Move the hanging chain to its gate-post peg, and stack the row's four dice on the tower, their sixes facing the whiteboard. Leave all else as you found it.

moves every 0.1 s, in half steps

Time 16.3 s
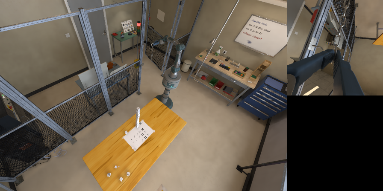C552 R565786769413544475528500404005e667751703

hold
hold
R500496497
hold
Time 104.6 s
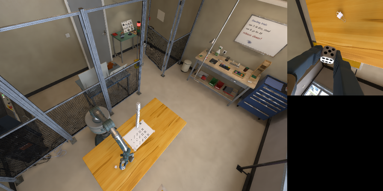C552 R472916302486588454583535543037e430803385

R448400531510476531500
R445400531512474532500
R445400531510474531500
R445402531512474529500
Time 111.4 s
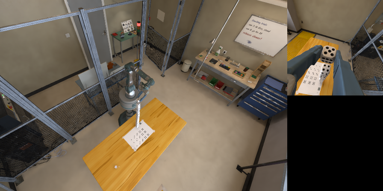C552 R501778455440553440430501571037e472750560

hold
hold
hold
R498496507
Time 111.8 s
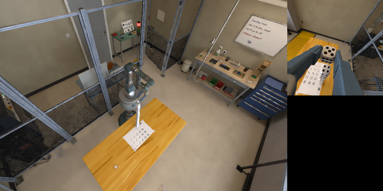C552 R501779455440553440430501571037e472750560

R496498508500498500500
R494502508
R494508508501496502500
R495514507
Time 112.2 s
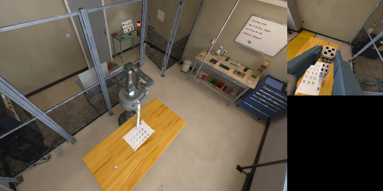C552 R500780456441553439428500570037e471750561

R497516505
R498512504
R500506503
R500502503
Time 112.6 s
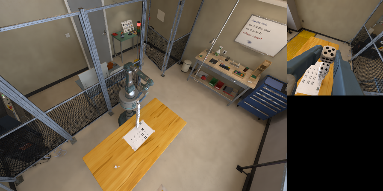C552 R500783456441553439428500569037e471750561

hold
R497498503
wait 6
R500498503
hold
hold
hold
R500504506
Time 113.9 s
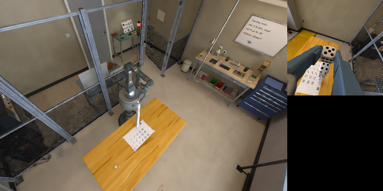C552 R500783456441553439428500569037e471750561

R502512509498500501500
R506522510
R509532511
R509536511501502502500
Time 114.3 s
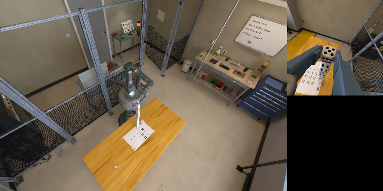C552 R501786457441552439428500570037e471750561

R506538510
R504530507
R500524506
R497514503
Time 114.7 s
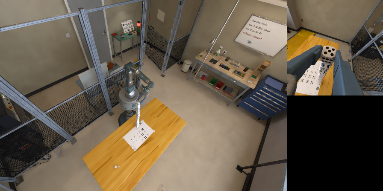C552 R503793458440552439429499570037e472750560

R497510503
hold
hold
R498498501
hold
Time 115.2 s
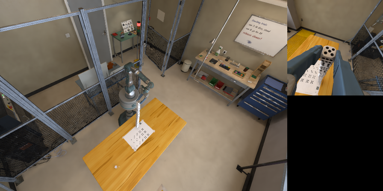C552 R503796458440552440429499570037e472750560

hold
hold
R498498504500500500512
hold
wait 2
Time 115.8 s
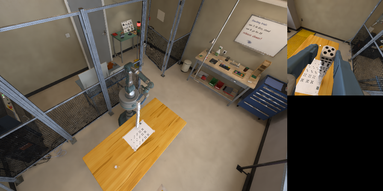C552 R503796458440552440429499570049e472750560

hold
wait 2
R497494503
R495482504500500500503
R495466507
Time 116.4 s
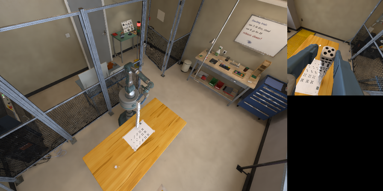C552 R502794458440552440429499570049e472750560

R496446511500498500507
R499426517
R499420527497494500505
R501430541497486500500
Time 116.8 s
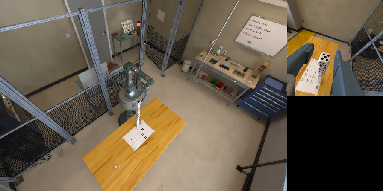C552 R502782461441552438427499569061e469751563

R499450561498476501505
R496472579500468500500
R495488590500464500505
R495496593500462500500
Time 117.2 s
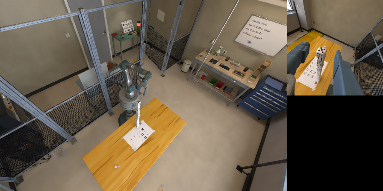C552 R502775476455552427415499552071e452753572

R498500588500462500503
R499500579503466500500
R499500564503474500500
R501500544503482500500
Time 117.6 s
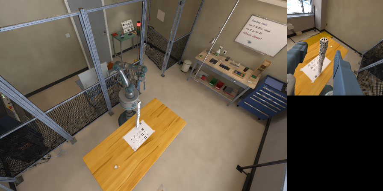C552 R501775492474551418405499530074e431760572

R502502524502490499500
hold
hold
hold
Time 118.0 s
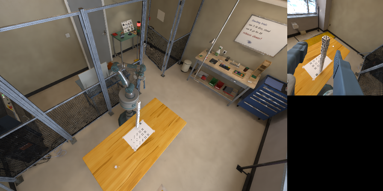C552 R501775495478552417403500526074e427762570

hold
hold
R501500502
R503500500
hold
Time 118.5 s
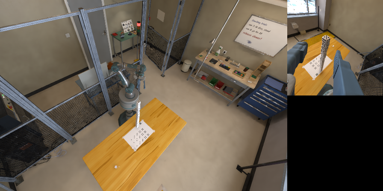C552 R502775495477552418403499526074e428762570

R500498500
hold
hold
hold
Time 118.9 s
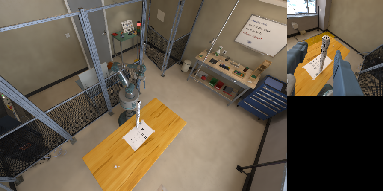C552 R502775495477552418403499526074e428762570

hold
hold
hold
hold
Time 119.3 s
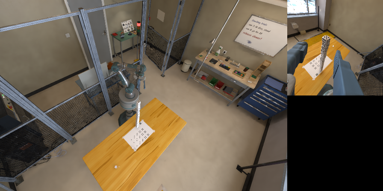C552 R502775495477552418403499526074e428762570

done
